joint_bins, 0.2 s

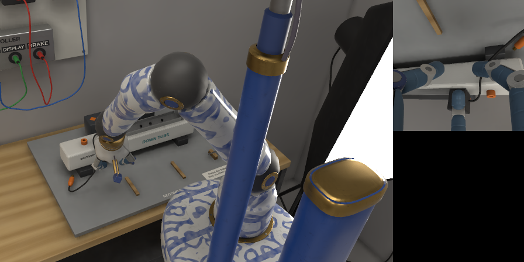R joints -96 35 -56 132 -2 15 3, 407 198 951, 48 -19 -86, 64 75 18, 40, tips 0 -28 146, 24 14 147, -24 14 147. Torso joints 582. Base. Camera -475 548 1797, 65 -46 -61, -50 -86 11

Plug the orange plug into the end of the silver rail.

123 140 135 111 111 147 112 72 128 128 128 128 128 128 128 128 128 128 128 128 128
